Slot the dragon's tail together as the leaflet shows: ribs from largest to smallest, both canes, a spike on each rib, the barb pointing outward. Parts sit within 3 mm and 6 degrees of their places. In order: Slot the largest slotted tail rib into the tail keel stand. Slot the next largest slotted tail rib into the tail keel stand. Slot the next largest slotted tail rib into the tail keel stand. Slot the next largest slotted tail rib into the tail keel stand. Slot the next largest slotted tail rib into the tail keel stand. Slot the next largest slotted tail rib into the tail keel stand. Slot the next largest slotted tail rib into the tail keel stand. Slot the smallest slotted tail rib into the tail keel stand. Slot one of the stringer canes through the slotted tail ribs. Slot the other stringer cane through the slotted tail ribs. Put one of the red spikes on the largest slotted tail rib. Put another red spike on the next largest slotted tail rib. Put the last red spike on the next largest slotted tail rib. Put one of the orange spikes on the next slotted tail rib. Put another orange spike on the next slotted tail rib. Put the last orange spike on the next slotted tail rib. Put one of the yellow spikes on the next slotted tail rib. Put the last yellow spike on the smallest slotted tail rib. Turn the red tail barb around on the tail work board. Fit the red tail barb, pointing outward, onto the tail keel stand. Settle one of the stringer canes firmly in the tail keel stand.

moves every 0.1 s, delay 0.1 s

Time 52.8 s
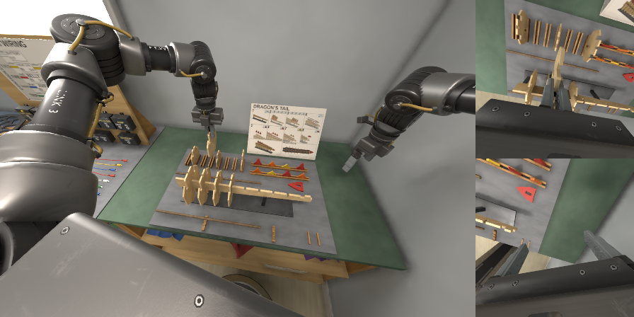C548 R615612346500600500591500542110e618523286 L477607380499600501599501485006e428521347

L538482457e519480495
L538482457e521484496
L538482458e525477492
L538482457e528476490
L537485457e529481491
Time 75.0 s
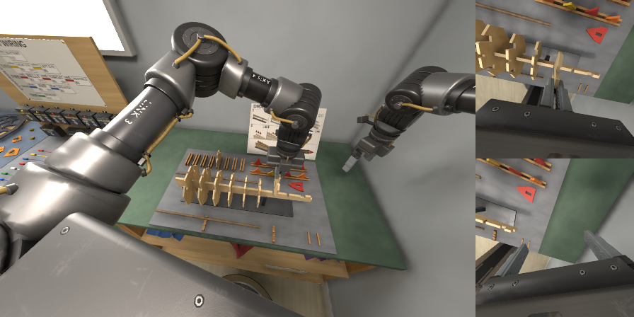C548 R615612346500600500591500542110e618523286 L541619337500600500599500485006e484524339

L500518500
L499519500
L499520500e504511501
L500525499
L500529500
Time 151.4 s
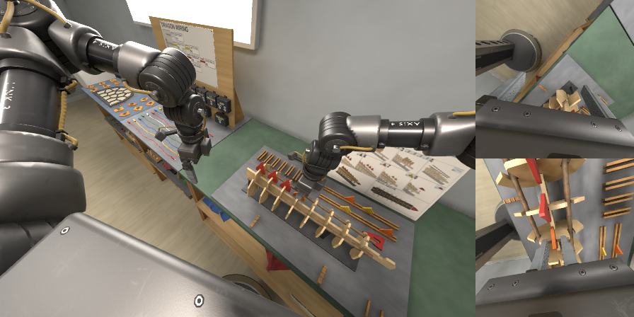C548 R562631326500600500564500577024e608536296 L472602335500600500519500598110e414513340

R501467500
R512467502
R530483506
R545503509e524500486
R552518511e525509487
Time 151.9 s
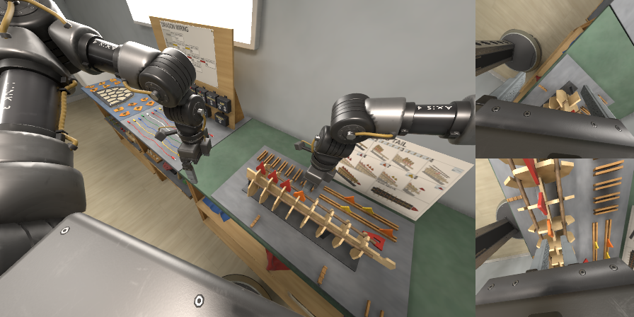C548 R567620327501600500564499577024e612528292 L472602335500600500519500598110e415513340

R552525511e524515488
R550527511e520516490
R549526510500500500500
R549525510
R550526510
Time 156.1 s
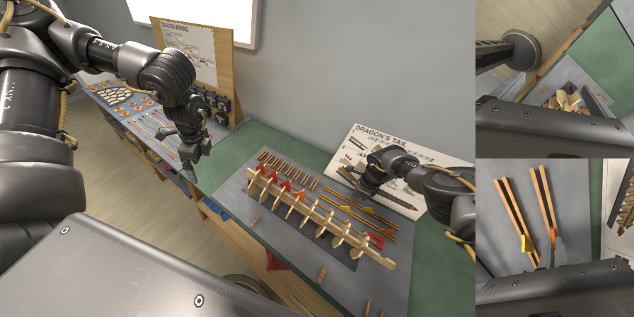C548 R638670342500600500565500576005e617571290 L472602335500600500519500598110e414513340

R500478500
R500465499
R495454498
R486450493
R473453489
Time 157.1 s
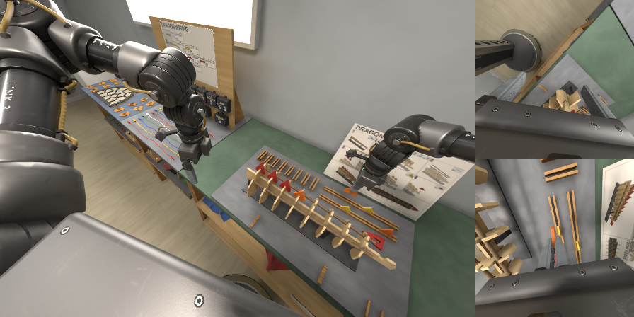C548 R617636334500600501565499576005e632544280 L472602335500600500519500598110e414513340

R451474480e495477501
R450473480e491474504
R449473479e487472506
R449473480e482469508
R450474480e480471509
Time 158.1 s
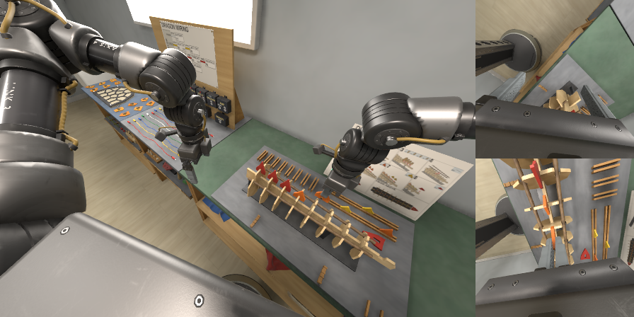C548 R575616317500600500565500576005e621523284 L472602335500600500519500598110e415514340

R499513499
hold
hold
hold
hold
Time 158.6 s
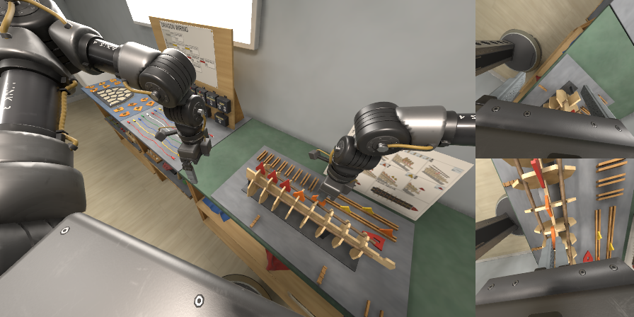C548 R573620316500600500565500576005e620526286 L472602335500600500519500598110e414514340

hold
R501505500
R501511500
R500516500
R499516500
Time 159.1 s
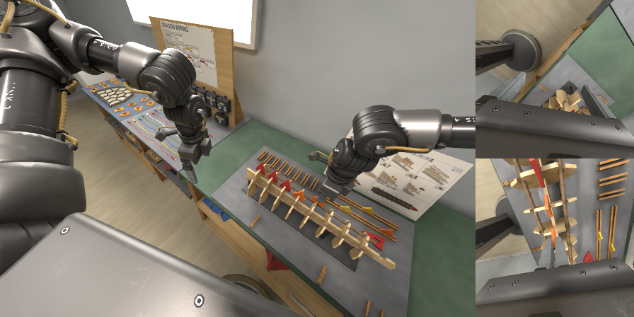C548 R574623316500600500565500576005e620528286 L472602335500600500519500598110e414514340

R499514500
R500513500
R500512500
R500512500
R500512500
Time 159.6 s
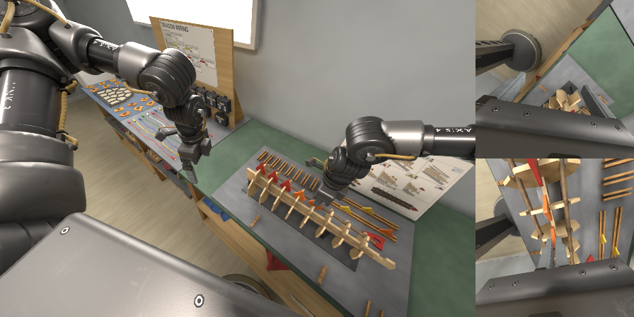C548 R573630316500600500565500576005e620533288 L472602335500600500519500598110e414514340

R500511500
R500507500
hold
hold
hold
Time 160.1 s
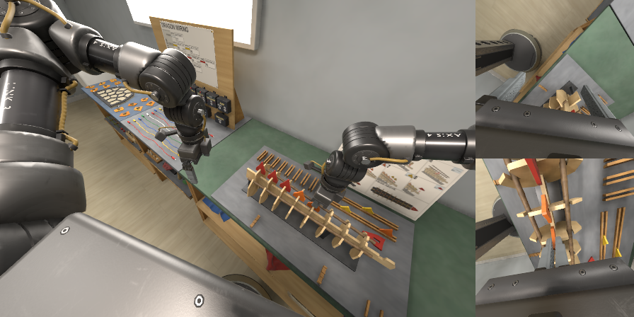C548 R574633316500600500565500576005e620536289 L472602335500600500519500598110e415514341

hold
R500503500500500500519
hold
R500502500
hold
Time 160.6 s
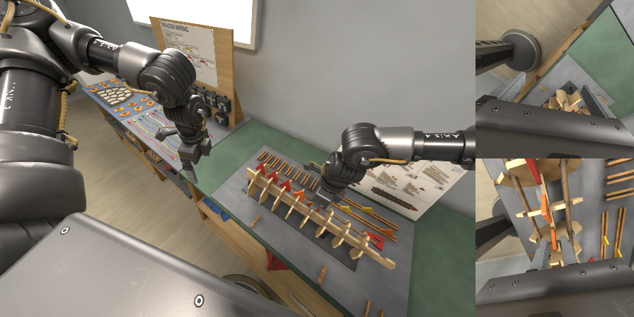C548 R573634316500600500565500576024e620536289 L472602335500600500519500598110e414514340

R500495499
R500489499
R501477500
R504464500
R516466498e513472483
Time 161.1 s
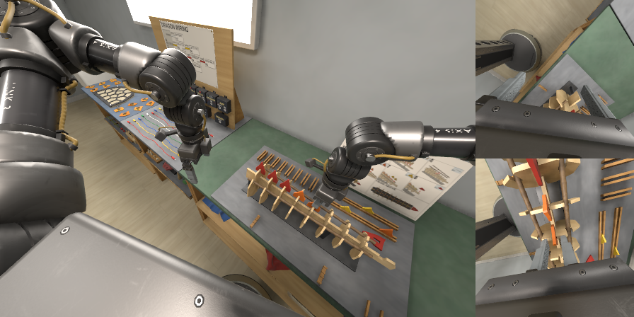C548 R574627316500600500565500576024e620534288 L472602335500600500519500598110e414514340

R535485495
R551507492
R558520492
R557524492
R555525493
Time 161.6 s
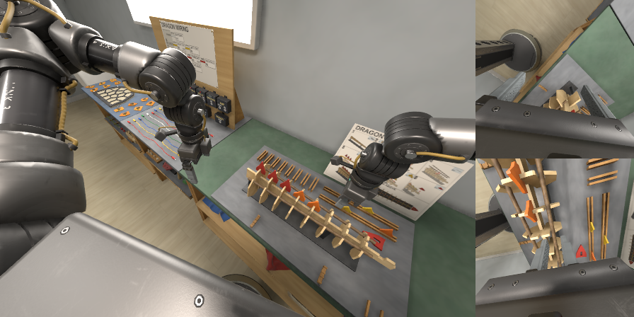C548 R594626313500600500565500576024e632530277 L472602335500600500519500598110e414514340

R554524493
R554524492e522513474
R554524492
R555524492
R556525492500500500500
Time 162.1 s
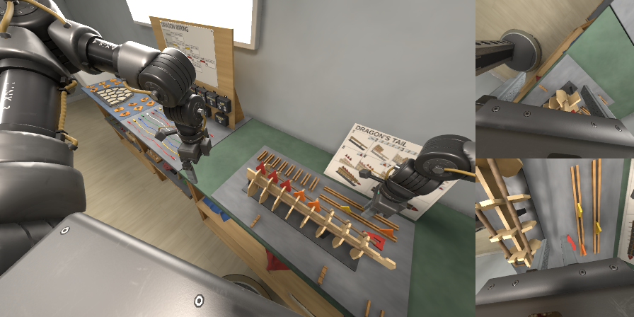C548 R621638310500600500565500576024e644537264 L472602335500600500519500598110e414513340

R556525493
R555525493e512521482
R554524493
R551525493
R545526494
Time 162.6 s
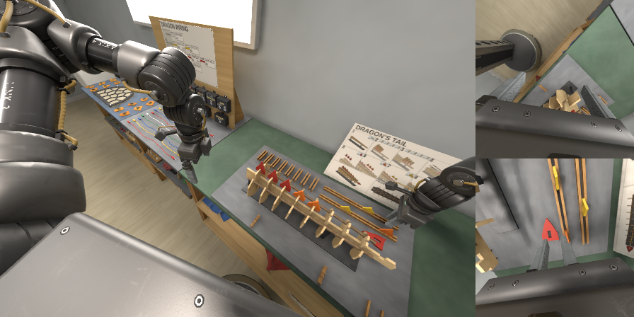C548 R648650306499600499565501576024e650546255 L472602335500600500519500598110e414513340

R532526496
R517522498
R504515500
hold
hold
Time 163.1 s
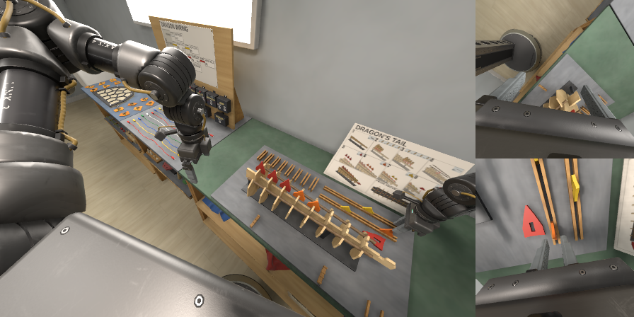C548 R659660304499600499565501576024e650554255 L472602335500600500519500598110e414513340

hold
hold
R500505500
R499510500
R499516500
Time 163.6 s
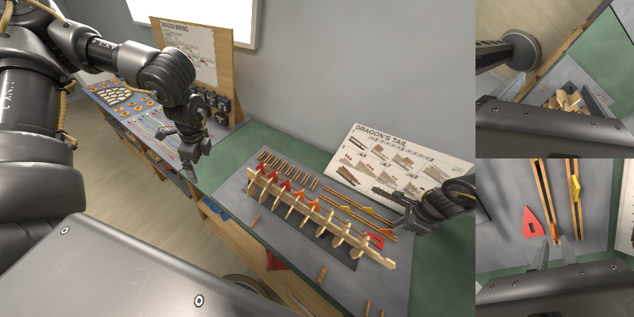C548 R659661304500600500565500576024e650555255 L472602335500600500519500598110e414513340

R500519500
R500518499
R500513499
R500507500
hold
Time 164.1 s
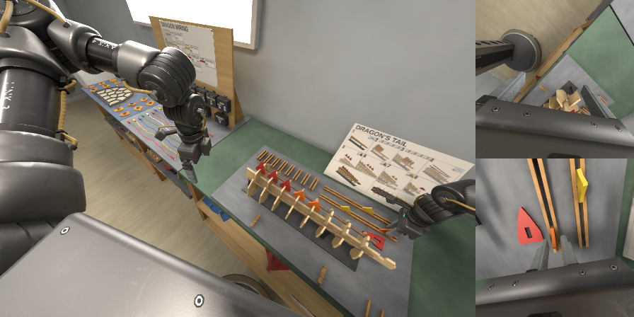C548 R659669304500600500565501576024e648560257 L472602335500600500519500598110e414513340

hold
R499499500500500500476
hold
hold
hold
hold
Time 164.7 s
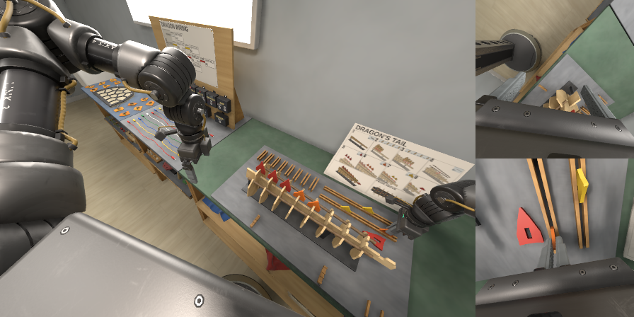C548 R659669304500600500565500576005e648561257 L472602335500600500519500598110e414513340

hold
R500499500
R500493500
R500485500
R500470500
R498458499
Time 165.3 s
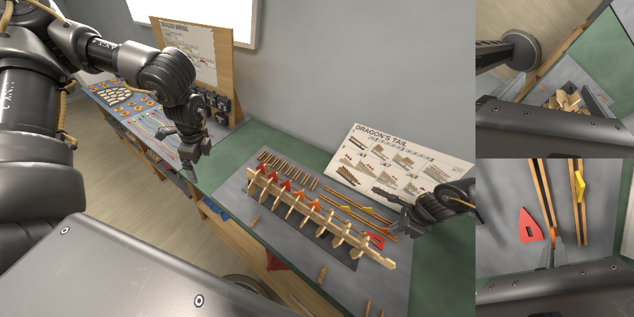C548 R658666304500600500565500576005e649559256 L472602335500600500519500598110e414513340

R488450500
R474451500
R461457501
R452465501
R447471501e495481507
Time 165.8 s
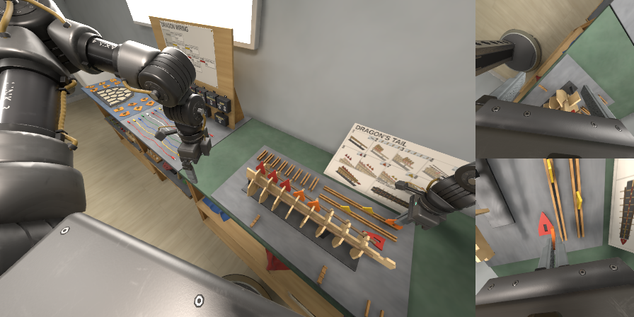C548 R648643305500600500565500576005e652545251 L472602335500600500519500598110e414513340

R445473501
R445474501
R444475501
R444475501
R444474501
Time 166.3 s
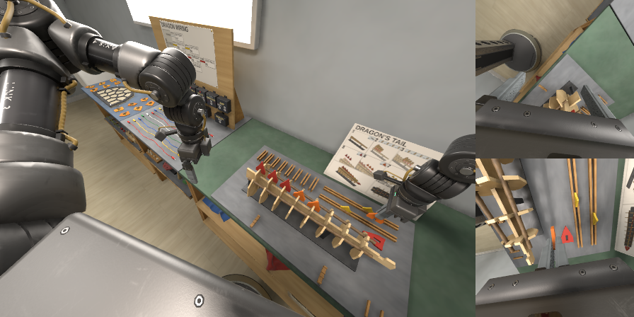C548 R621630305500600500565500576005e649537256 L472602335500600500519500598110e414513340

R444475502e480481526
R444475502e475473528
R445475501e471469528
R449477500e470474526
R460490500e478488521
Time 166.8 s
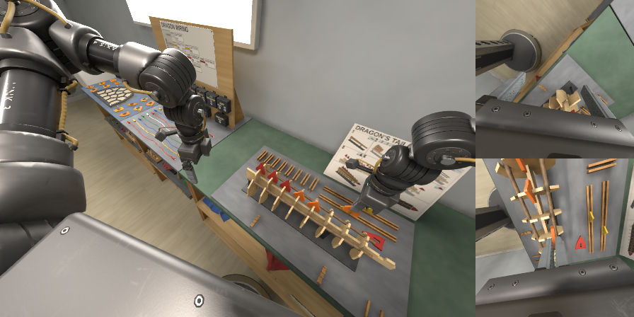C548 R594618306500600500565500576005e638526268 L472602335500600500519500598110e414514340

R474504500e485501517
R488514500
R497515501
R500510500
hold
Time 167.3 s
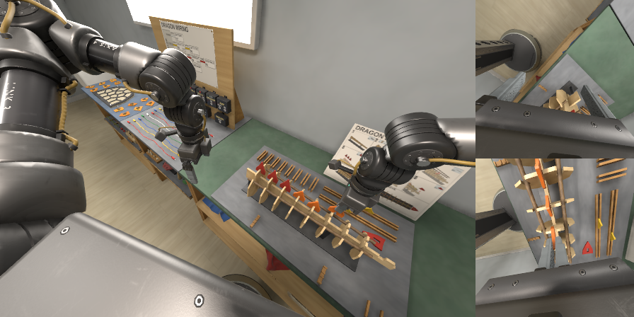C548 R585621306500600499565501576005e631526276 L472602335500600500519500598110e414514340

hold
hold
R500500500
R501503500
R501508500
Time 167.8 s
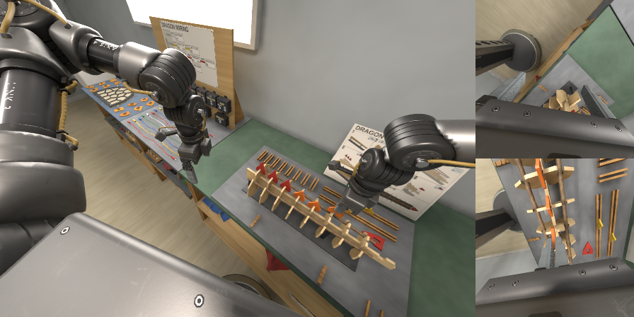C548 R585621306500600500565500576005e631526276 L472602335500600500519500598110e415514340

R500513500501500500500
R500516500
R500515500
R500514500
R500512500
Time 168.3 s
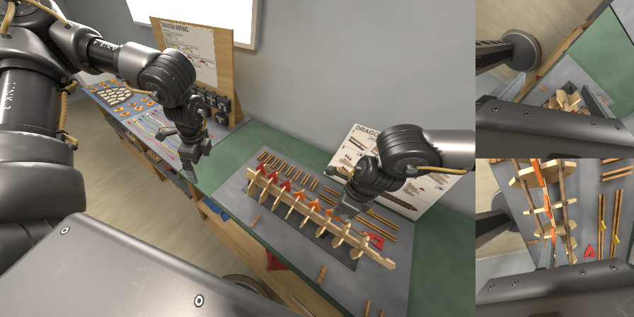C548 R585628306500600500565500576005e631531278 L472602335500600500519500598110e414514340

R500512500
R500512500
R500512500
R500509500
R500504500
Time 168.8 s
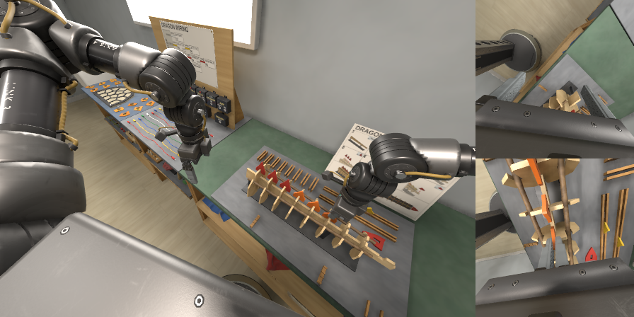C548 R585634306500600500565500576005e631536279 L472602335500600500519500598110e414514340

hold
hold
hold
R500503500500500500519
hold
hold
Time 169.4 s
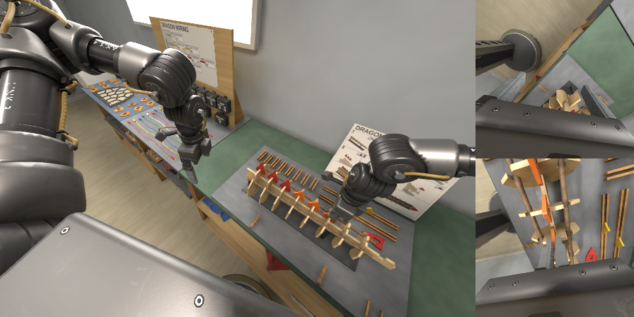C548 R585634307500600501565499576005e631536279 L472602335500600500519500598110e414514340

hold
R501500500
hold
R500496499
R500490500
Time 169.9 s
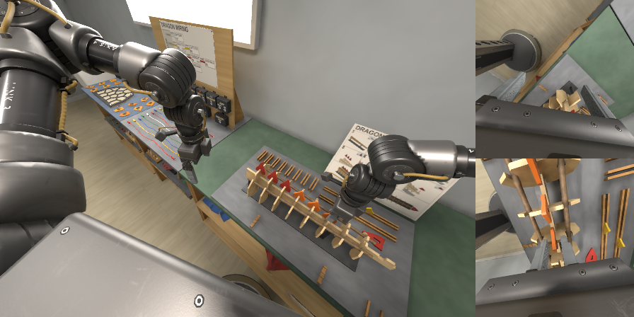C548 R585635306500600501565500576024e631537279 L472602335500600500519500598110e414514340

R500479500
R501466501e501474492
R510470505e502476490
R526489514499500500500
R538513520
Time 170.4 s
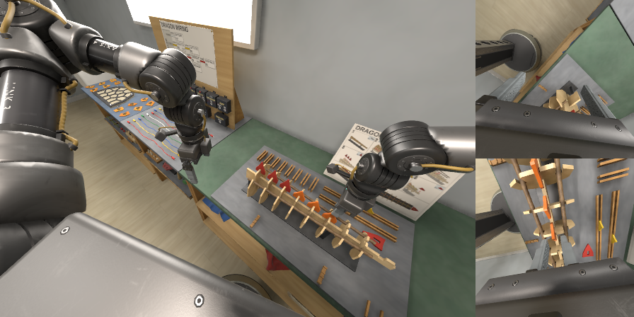C548 R586624307500600501565499576024e632528276 L472602335500600500519500598110e414514340

R542527523
R542534523
R541534523
R540534522
R540534522
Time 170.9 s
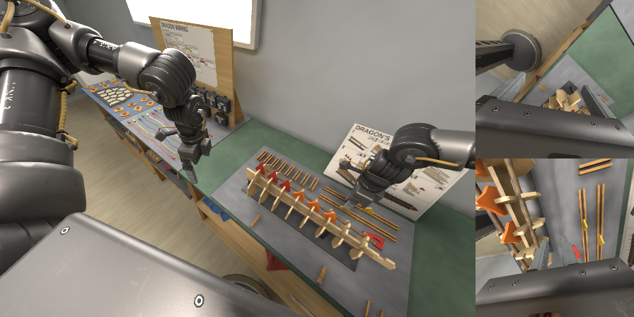C548 R605635317499600499565501576024e636537274 L472602335500600500519500598110e414514340

R540535522
R540535523
R534537520
R525540514
R513536508
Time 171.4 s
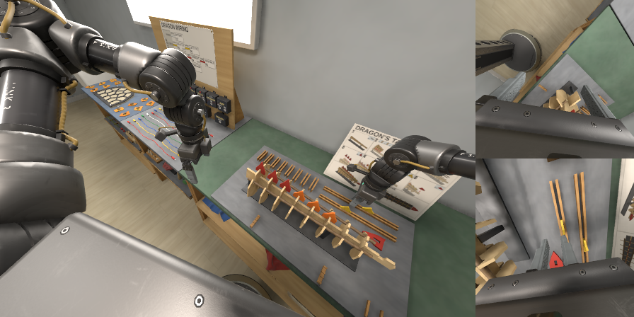C548 R625652328499600499565501576024e634549277 L472602335500600500519500598110e414514340

R505527503
R500516501e498516501
hold
hold
hold
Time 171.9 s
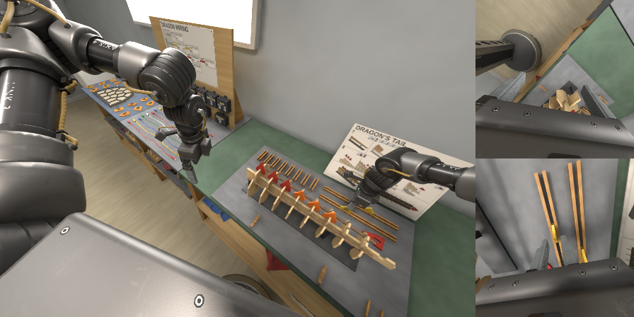C548 R628664330500600500565500576024e632559280 L472602335500600500519500598110e414513340

hold
R500506500
R500513500
R500517500
R500515500
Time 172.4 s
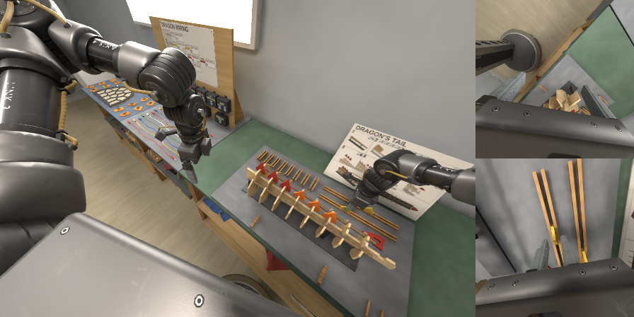C548 R628667330500600500565500576024e631560280 L472602335500600500519500598110e414513340

R500509500
hold
hold
R500499500500500500476
hold
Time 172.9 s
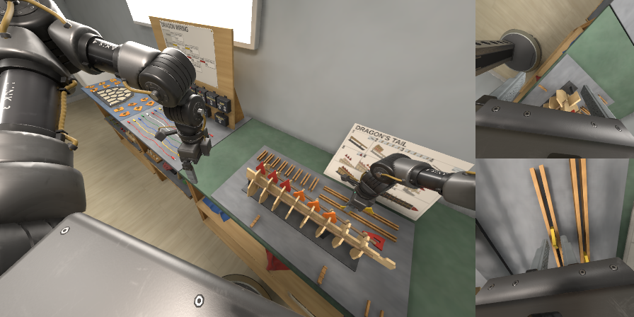C548 R628670330500600500565500576024e630563280 L472602335500600500519500598110e414513340

R500500500
hold
hold
hold
R500499500
R500494500
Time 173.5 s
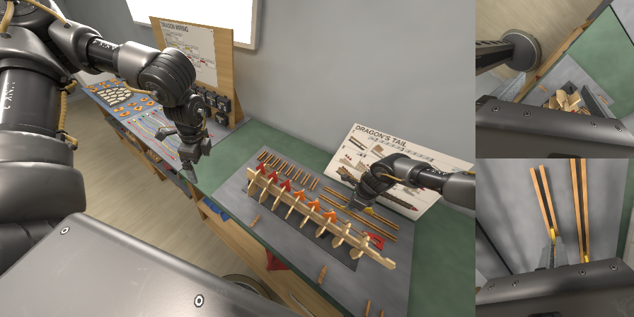C548 R628670330500600500565500576005e630563281 L472602335500600500519500598110e414513340

R500485500
R500471500
R499458499
R493450492
R485449484
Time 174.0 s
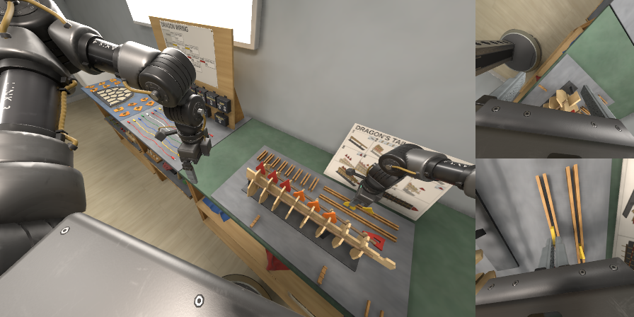C548 R628657330500600500565500576005e633556279 L472602335500600500519500598110e414513340

R478454475
R472459470
R468464466
R466466464
R465467463
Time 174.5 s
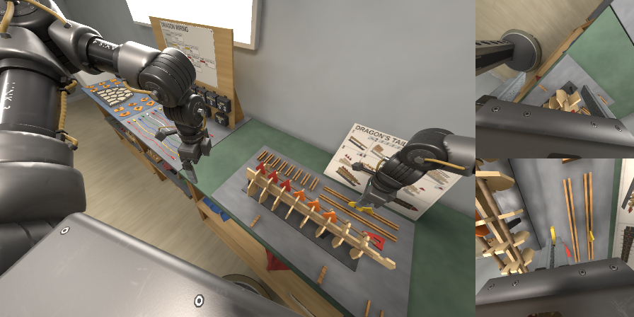C548 R615636317500600501565499576005e641541269 L472602335500600500519500598110e414513340

R466468463e503478490
R466468463e500475492
R467471465e497473495
R474485473e494479500
R483501482e493490505
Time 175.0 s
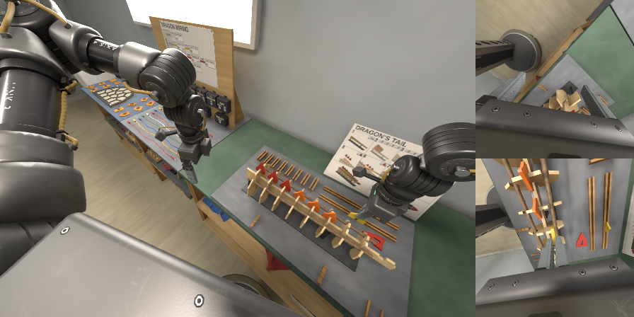C548 R599621300500600501565499576005e642530264 L472602335500600500519500598110e414514340

R492513491
R498515497
R500510500
hold
R499500499
